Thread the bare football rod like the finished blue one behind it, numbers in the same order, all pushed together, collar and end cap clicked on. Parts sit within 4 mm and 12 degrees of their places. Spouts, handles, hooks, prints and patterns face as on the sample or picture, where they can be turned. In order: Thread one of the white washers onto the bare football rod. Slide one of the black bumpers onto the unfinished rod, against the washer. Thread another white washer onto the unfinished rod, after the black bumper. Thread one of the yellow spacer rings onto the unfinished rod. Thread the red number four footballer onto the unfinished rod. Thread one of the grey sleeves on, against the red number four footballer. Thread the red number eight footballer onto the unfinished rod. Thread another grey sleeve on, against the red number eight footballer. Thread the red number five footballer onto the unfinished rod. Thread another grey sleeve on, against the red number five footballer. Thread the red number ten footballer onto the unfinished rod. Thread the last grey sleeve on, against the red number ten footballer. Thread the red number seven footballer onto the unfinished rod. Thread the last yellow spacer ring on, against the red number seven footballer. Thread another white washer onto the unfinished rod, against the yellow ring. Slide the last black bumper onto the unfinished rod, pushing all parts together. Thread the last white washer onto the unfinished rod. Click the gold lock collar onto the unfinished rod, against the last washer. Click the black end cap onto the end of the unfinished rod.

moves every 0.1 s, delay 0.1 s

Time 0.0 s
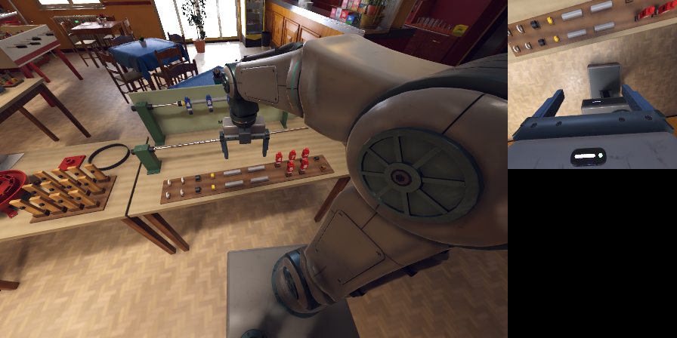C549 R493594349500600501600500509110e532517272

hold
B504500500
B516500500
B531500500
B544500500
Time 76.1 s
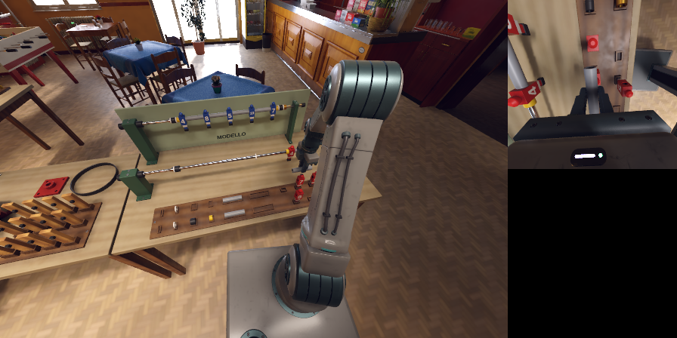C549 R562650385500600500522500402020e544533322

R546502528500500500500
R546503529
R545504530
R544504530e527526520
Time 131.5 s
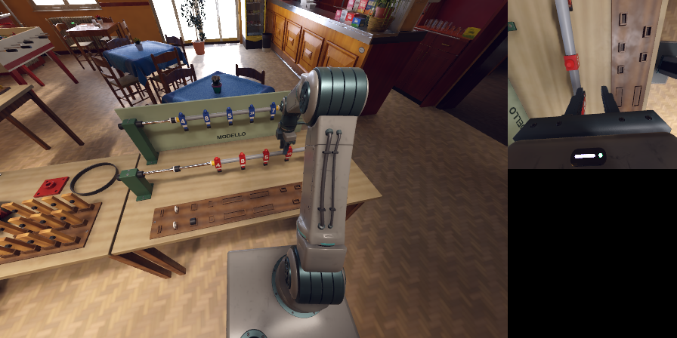C549 R530641400500600501522501402033e532534325

R452512476
R451513477
R451513478
R450513479
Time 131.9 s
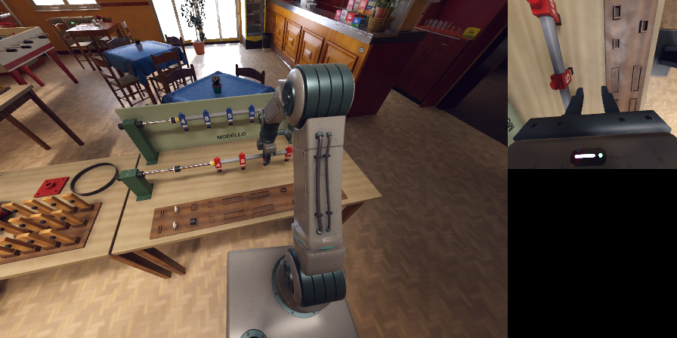C549 R508647390499600501522501402033e523533322

R450513479
R450514479
R451514480500500500500
R451514480
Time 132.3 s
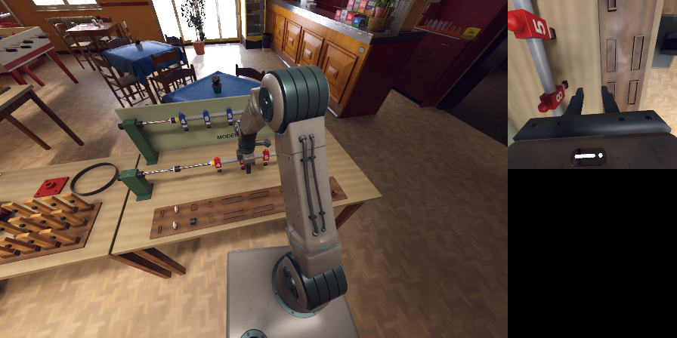C549 R486653380499600500521501402033e512535321

R450513480e475508499
R450513479500500500500e475510499
R450514479e472511498
R450514479e470512497
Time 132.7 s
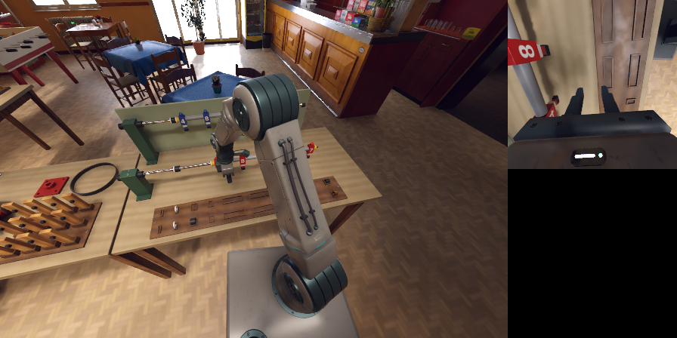C549 R465659371500600500521500402033e500539321

R450514479e470513497
R451514479
R451514479
R450514479
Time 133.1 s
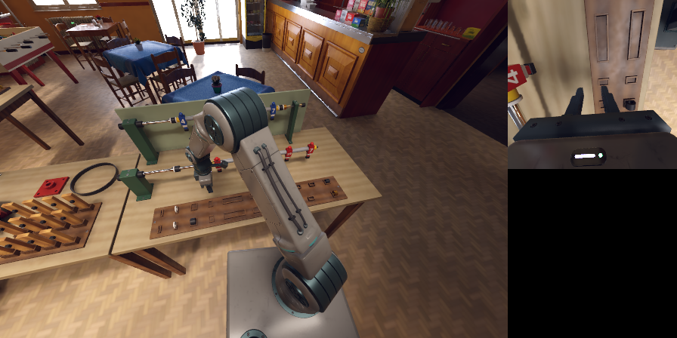C549 R443665362500600500521500402033e486546318

R450514479
R451514479
R452513480
R454513481
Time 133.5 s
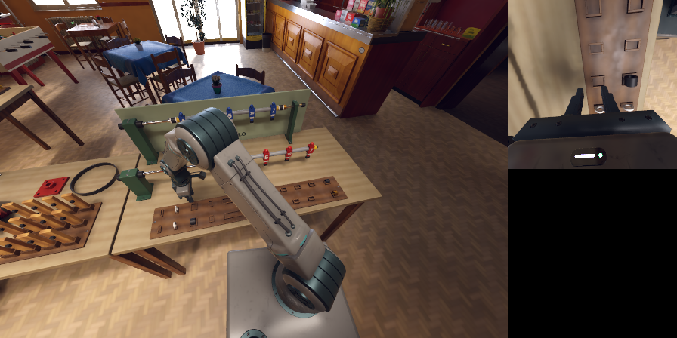C549 R421671352500600500521500402033e472555315

R465510485
R477507490
R489502496
R497501499
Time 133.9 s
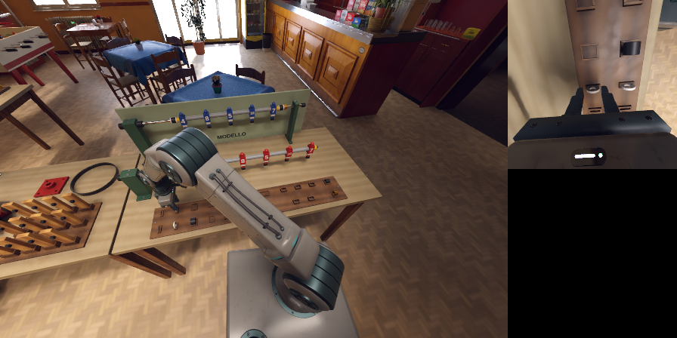C549 R407675347500600500521500402033e465561312

hold
hold
R500510500
R500519500e495512506
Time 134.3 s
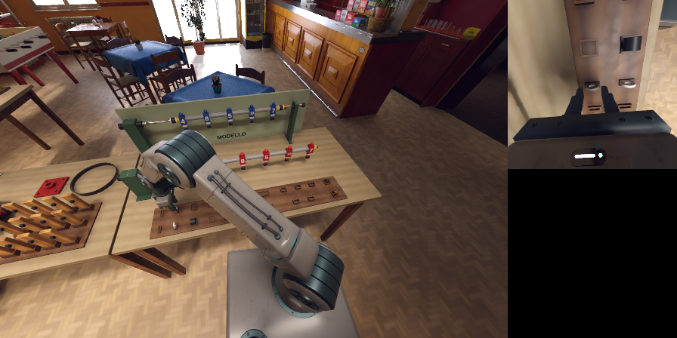C549 R407676347499600500521500402033e465562312

R500520501e495513506
R500515501e496510504
R500508500e498505502
Re500501501
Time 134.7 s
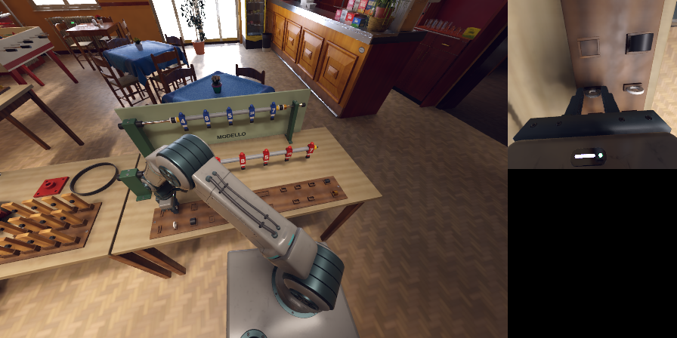C549 R407683347499600500521500402033e463566314

hold
hold
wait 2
R501500500500500500467
hold
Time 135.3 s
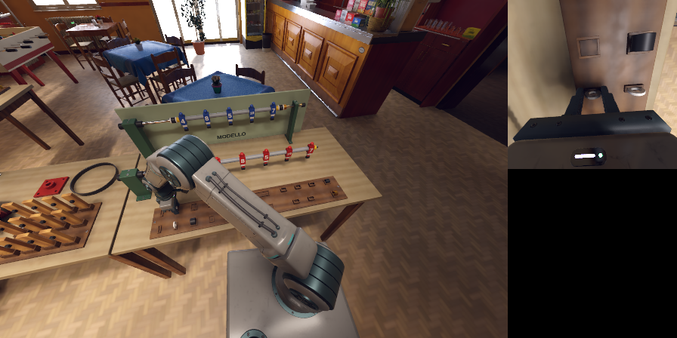C549 R407684347499600500521500402028e464566314

hold
hold
R500494500
R501484500
R510474502
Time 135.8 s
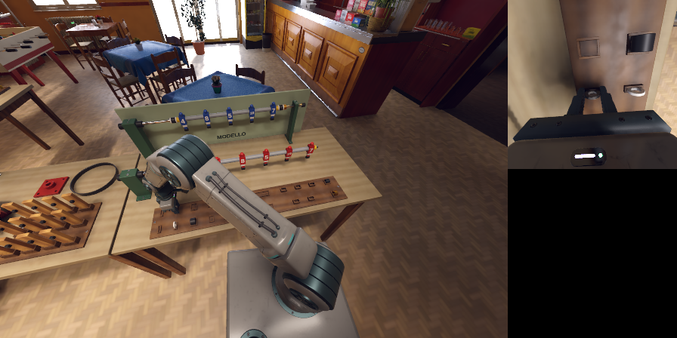C549 R407682347499600500521500402028e465564314

R525469507
R539471511
R547478514
R550485515
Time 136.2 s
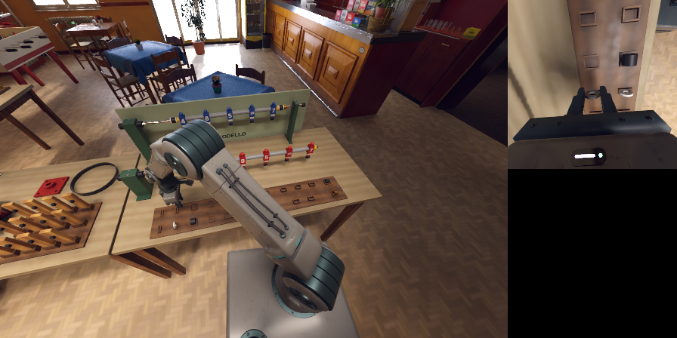C549 R419670350499600500522501402028e476551314

R551490515
R551493515
R552494516e530485509
R552496516e530487509
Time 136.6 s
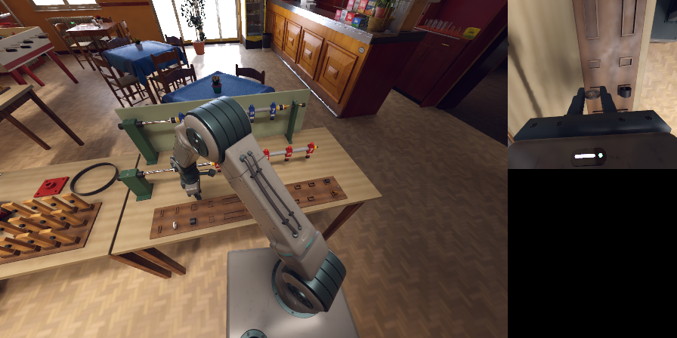C549 R442666357499600500522500402028e489543317

R552497516e529489508
R552498516e528490508
R552498516
R552498516
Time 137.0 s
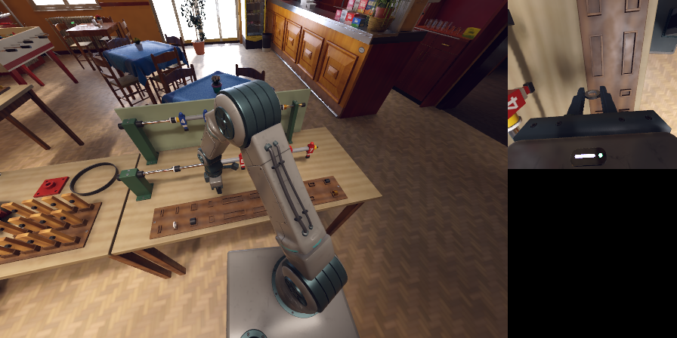C549 R464664364499600500522501402028e501538320

R552498515
R552498514
R552497514
R552497515
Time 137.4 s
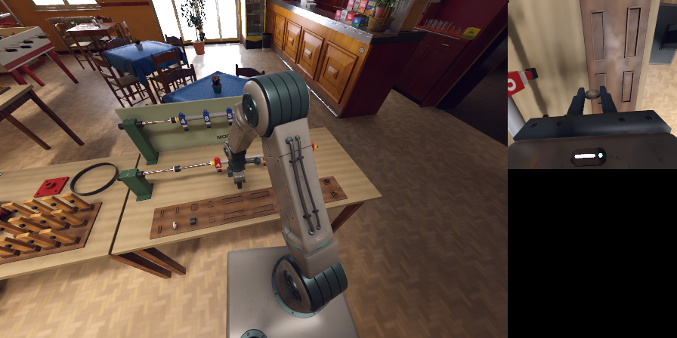C549 R487664371499600501521501402028e513535323

R552497514
R552497514
R552497514
R552496514e530500505
